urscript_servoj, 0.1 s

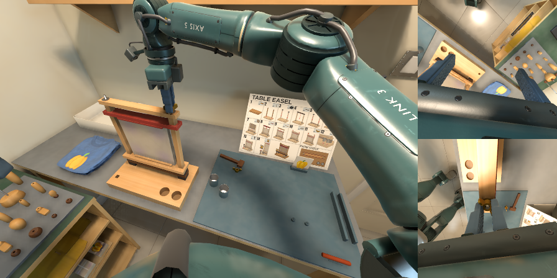R joints 109 -1 -96 52 -71 97 -21, 533 26 378, 0 0 -100, 96 -26 0, 15. L joints 126 73 -85 124 -57 115 -121, 290 300 440, 0 0 -100, 0 100 0, 110. Torso joints 432. Base. Camera 112 -15 608, 74 -13 -66, -17 -99 0
servoj([1.9024, -0.0239, -1.6808, 0.9160, -1.2355, 1.6859, -0.3635]) # right
rq_move(219) # right
servoj([2.1916, 1.2792, -1.4867, 2.1665, -1.0020, 2.0062, -2.1158]) # left
rq_move(0) # left
set_torso([0.432])
set_base([0.000, 0.000, 0.0000])

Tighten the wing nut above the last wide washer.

servoj([1.9266, -0.0253, -1.7323, 0.9222, -1.1908, 1.6478, 0.0060]) # right
rq_move(255) # right
servoj([2.1905, 1.2794, -1.4875, 2.1638, -1.0037, 2.0065, -2.1189]) # left
set_base([0.000, 0.000, -0.0001])
